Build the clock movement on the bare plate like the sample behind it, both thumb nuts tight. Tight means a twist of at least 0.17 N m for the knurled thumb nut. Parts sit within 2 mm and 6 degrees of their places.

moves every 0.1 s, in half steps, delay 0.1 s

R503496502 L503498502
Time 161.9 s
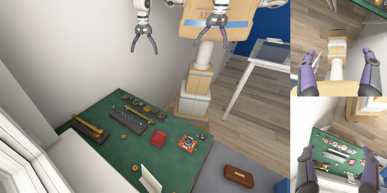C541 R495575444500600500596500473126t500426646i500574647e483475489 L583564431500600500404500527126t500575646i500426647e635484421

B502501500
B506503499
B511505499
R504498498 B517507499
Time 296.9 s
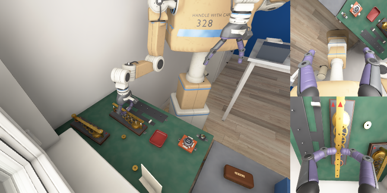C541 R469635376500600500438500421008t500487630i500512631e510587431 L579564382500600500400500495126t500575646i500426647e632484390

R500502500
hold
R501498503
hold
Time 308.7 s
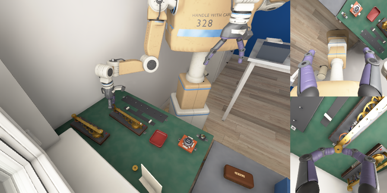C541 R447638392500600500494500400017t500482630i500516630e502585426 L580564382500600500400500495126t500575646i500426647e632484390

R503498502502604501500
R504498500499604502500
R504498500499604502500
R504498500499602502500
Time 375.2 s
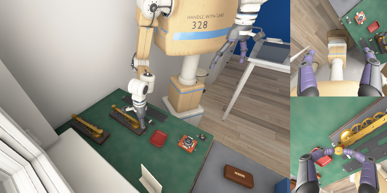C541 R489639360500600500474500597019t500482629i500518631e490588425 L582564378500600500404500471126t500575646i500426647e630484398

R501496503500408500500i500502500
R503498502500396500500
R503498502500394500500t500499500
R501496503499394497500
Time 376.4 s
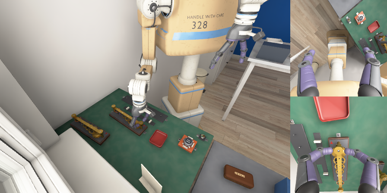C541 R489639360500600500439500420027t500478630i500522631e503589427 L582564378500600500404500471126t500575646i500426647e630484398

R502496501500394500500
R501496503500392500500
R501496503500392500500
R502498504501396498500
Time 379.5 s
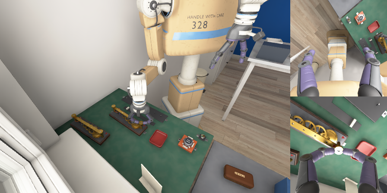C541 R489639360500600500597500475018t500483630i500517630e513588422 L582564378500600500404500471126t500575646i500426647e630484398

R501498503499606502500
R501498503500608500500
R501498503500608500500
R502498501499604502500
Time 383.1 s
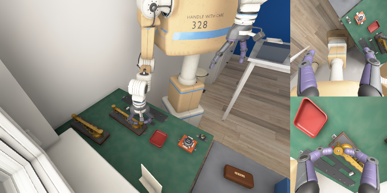C541 R489640360500600500401500489027t500478630i500521630e499588427 L582564378500600500404500471126t500575646i500426647e630484398

R502496501500394500500
R501498503500394500500
R501496503500394500500
R502496501500396500500
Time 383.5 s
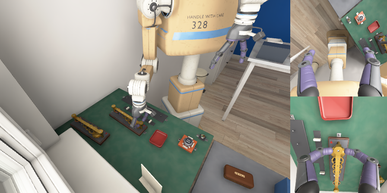C541 R489640360500600500446500416027t500478630i500521630e503589426 L582564378500600500404500471126t500575646i500426647e630484398

R501498503500394500500
R502498504501396498500
R502496501501394498500
R502496501500394500500
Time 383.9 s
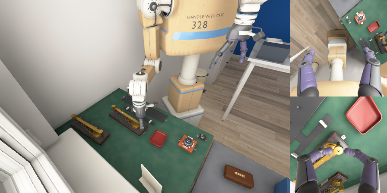C541 R489640360500600500523500403027t500478630i500521630e507589425 L582564378500600500404500471126t500575646i500426647e630484398

R501496503500394500500
R501498503501396498500
R502498504501394498500
R501496503500394500500
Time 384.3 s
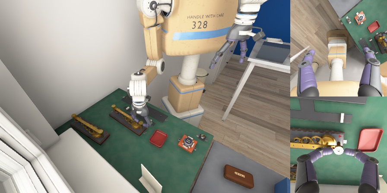C541 R489640360500600501587500450027t500478630i500521630e511588422 L582564378500600500404500471126t500575646i500426647e630484398

R501496503500396500500
R502496501498394499500
R502496501498402499500
R502496501500440500500
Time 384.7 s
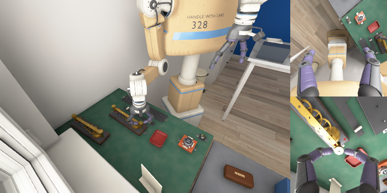C541 R489640360500600500596500526027t500478630i500521630e515588420 L582564378500600500404500471126t500575646i500426647e630484398

R501498503502478501500
hold
R502496504500500500500
R502496504
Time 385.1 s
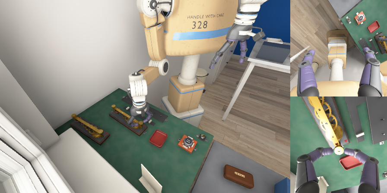C541 R489640360500600501590500544027t500478630i500521630e515588419 L582564378500600500404500471126t500575646i500426647e630484398

hold
Rt500506500i500495500
hold
Ri500495500
Rt500501499i500496498
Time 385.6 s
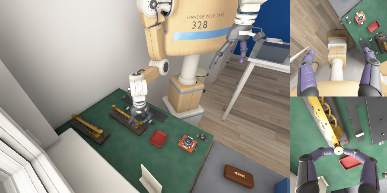C541 R489640360500600501590500544020t500482630i500519631e515587419 L582564378500600500404500471126t500575646i500426647e630484398

Rt500506496i500487493
Rt500512493i500479487
Rt500513492i500478486
Rt500515492i500478486
R501496503500504500500i500477486
R501496503500522500500
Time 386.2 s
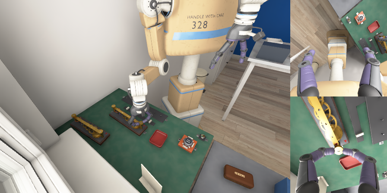C541 R489640360500600501590500544018t500483629i500517630e515587419 L582564378500600500404500471126t500575646i500426647e630484398

R501498503500546500500
R501498503499574502500
R501498503499594502500
R501498503500604500500
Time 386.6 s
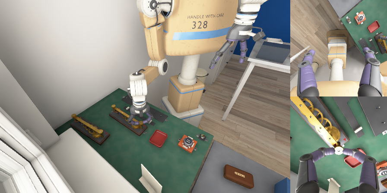C541 R489639360500600501599500512017t500483630i500517630e514588420 L582564378500600500404500471126t500575646i500426647e630484398

R501498503500606500500
R501498503499606502500
R501498503499604502500
R501498503500604500500
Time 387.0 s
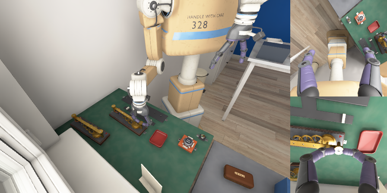C541 R489639360500600501578500437017t500483630i500517630e510588423 L582564378500600500404500471126t500575646i500426647e630484398

R501498503500606500500
R501498503499606502500
R501498503499604502500
R501498503500606500500e489502502
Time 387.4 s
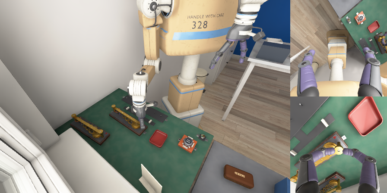C541 R489639360500600500511500401017t500483630i500517630e506589425 L582564378500600500404500471126t500575646i500426647e630484398

R499498502500606500500
R499498502499604502500
R501498503499604502500
R499498502499604502500
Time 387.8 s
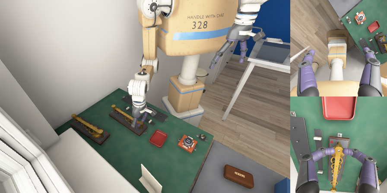C541 R490639360501600500436501423017t500483630i500517630e503589426 L582564378500600500404500471126t500575646i500426647e630484398

R499498502499604502500
R499498502499608502500
R499498502499604502500
R499498502499604502500
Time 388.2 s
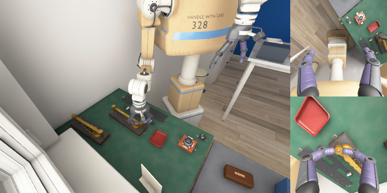C541 R490639360500600500400500492017t500483630i500517630e498589427 L582564378500600500404500471126t500575646i500426647e630484398

R499498502500606500500
R499498502500608500500
R499498502501608503500
R499498502501604503500
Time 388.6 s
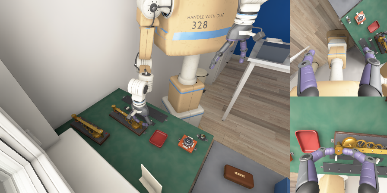C541 R490640360501600499419501558017t500483630i500517630e494588426 L582564378500600500404500471126t500575646i500426647e630484398

R499498502500596500500
R499498502500560500500
R499498502502522501500
hold
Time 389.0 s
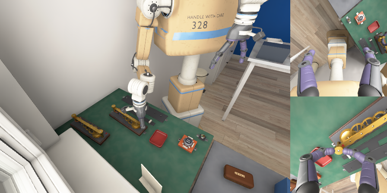C541 R490640360500600499480501598017t500483630i500517630e490588425 L582564378500600500404500471126t500575646i500426647e630484398

hold
R501496503500500500500
hold
hold
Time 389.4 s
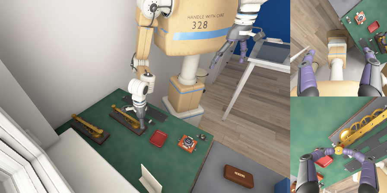C541 R490640360500600500483500599017t500483630i500517631e489588424 L582564378500600500404500471126t500575646i500426647e630484398

hold
R501496503500500500500
hold
hold
hold
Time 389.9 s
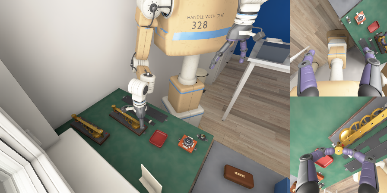C541 R490640360500600500484500599017t500483630i500517631e489588425 L582564378500600500404500471126t500575646i500426647e630484398

Rt500514491i500478486
R501498503500496500500t500507496i500489494
R498498503500492500500t500499500i500499500
R498500503500480500500t500497500i500502500
R501500503500464500500t500496500i500505500
R502498501500434500500t500497500
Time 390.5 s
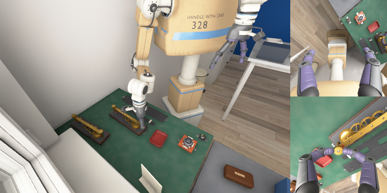C541 R489640360500600500480500598019t500482630i500517631e489588425 L582564378500600500404500471126t500575646i500426647e630484398

R502496501498406499500
R502496501498390499500i500501500
R501496503500390500500
R502498504500390500500
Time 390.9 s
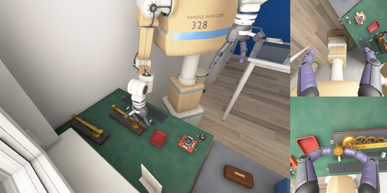C541 R489640360500600500431500573027t500478630i500522631e493588426 L582564378500600500404500471126t500575646i500426647e630484398

R502498504498392499500
R501496503498392499500
R502496501500390500500
R502496501500390500500
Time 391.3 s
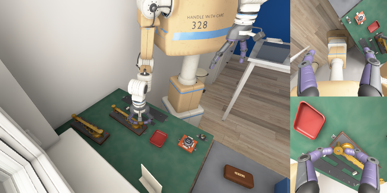C541 R489640360500600500400500498027t500478630i500522631e498589427 L582564378500600500404500471126t500575646i500426647e630484398

R501498503501392498500
R501498503501392498500
R501498503500392500500
R502496501498392499500
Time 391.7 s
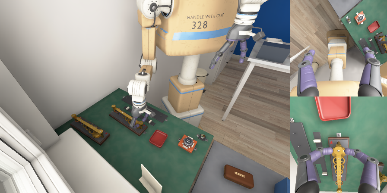C541 R489640360500600501442501419027t500478630i500522631e502589426 L582564378500600500404500471126t500575646i500426647e630484398

R502496501498392499500
R501496503500392500500
R501496503500390500500
R502498501501392498500
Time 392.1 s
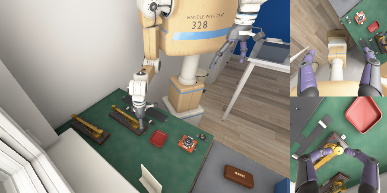C541 R489640360500600500521500402027t500478630i500522631e507589425 L582564378500600500404500471126t500575646i500426647e630484398

R503498502501392498500
R502496504500392500500
R501496503500390500500
R501496503500390500500
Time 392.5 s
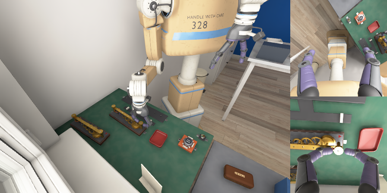C541 R489640360500600500585500448027t500478630i500522631e511588423 L582564378500600500404500471126t500575646i500426647e630484398

R502498501500398500500
R501498503500434500500
R501496503
hold
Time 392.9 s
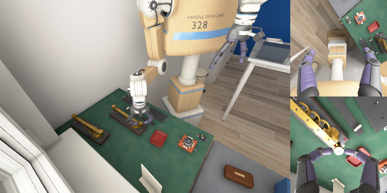C541 R489640360500600500599500511027t500478630i500522631e513588421 L582564378500600500404500471126t500575646i500426647e630484398

hold
Rt500506500i500495500
R502496501
Ri500495500
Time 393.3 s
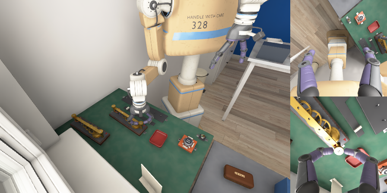C541 R489640360500600500599500516022t500481630i500520631e513588421 L582564378500600500404500471126t500575646i500426647e630484398

R502496501500504500500t500500499i500496498
R502496501500520500500t500506496i500487493
R501496503500542500500t500512492i500480487
R501496503499570502500t500513492i500478486
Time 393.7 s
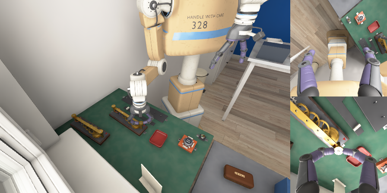C541 R489640360500600501600500509019t500482630i500517630e513588421 L582564378500600500404500471126t500575646i500426647e630484398

R501496503499588502500t500514492i500477486
R501496503499598502500
R501496503500598500500e492502502
R501496503500598500500
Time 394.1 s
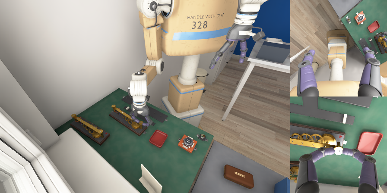C541 R489640360500600500582501442018t500483629i500517630e510588423 L582564378500600500404500471126t500575646i500426647e630484398

R501496503500600500500
R501496503499600502500
R501496503499598502500
R501496503500600500500
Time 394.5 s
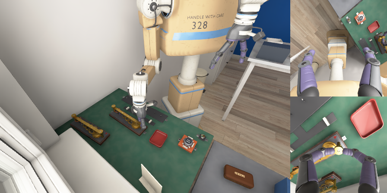C541 R490640360500600500520500402017t500483630i500517630e507589425 L582564378500600500404500471126t500575646i500426647e630484398

R501496503500598500500
R501496503499600502500
R501496503499598502500
R501496503499598502500
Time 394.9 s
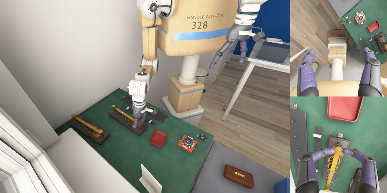C541 R489640360500600500448500415017t500483630i500517630e503589426 L582564378500600500404500471126t500575646i500426647e630484398

R501496503499600502500
R501496503500598500500
R501496503500600500500
R501496503499598502500
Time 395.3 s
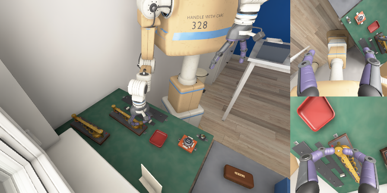C541 R489640360501600500404501473017t500483630i500517631e499589427 L582564378500600500404500471126t500575646i500426647e630484398

R501496503499596502500
R501496503499580502500
R501496503500560500500
R501496503500554500500
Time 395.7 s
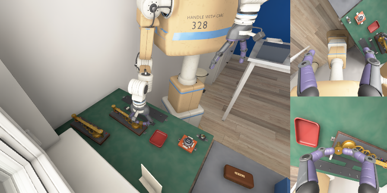C541 R490640360500600500405500532017t500483630i500517631e495589427 L582564378500600500404500471126t500575646i500426647e630484398

R501496503502552501500
R501496503502550501500
R501496503499548502500
R501496503499536502500
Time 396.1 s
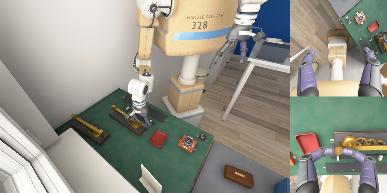C541 R490640360500600500428500569018t500483630i500517631e493588426 L582564378500600500404500471126t500575646i500426647e630484398

R501496503500524500500
R501496503500498500500
hold
hold
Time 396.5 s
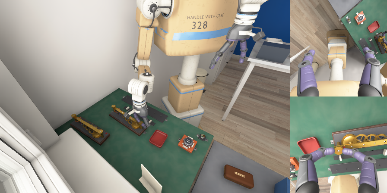C541 R490640360500600500436500577018t500483630i500517631e492588426 L582564378500600500404500471126t500575646i500426647e630484398

hold
hold
R501496503500516500500
R501496503500530500500
R501496503499534502500
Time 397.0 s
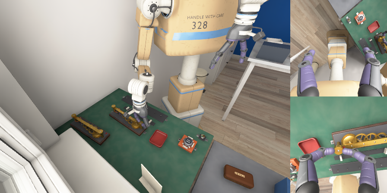C541 R490640360500600500440500580018t500482630i500517631e492588426 L582564378500600500404500471126t500575646i500426647e630484398

R501496503499532502500
R501498503500520500500
hold
hold
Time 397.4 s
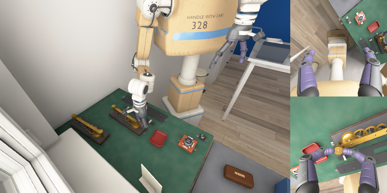C541 R489640360500600499455500589018t500482630i500517631e490588426 L582564378500600500404500471126t500575646i500426647e630484398

R501498503500516500500
R501498503500530500500
R501498503500536500500
R501498503500534500500
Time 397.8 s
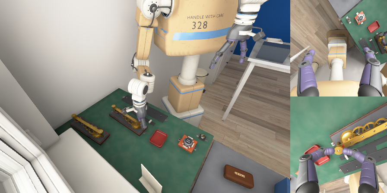C541 R489640360500600500468500595017t500483630i500517631e490588425 L582564378500600500404500471126t500575646i500426647e630484398

R502498501500520500500
R503498502500508500500
hold
hold
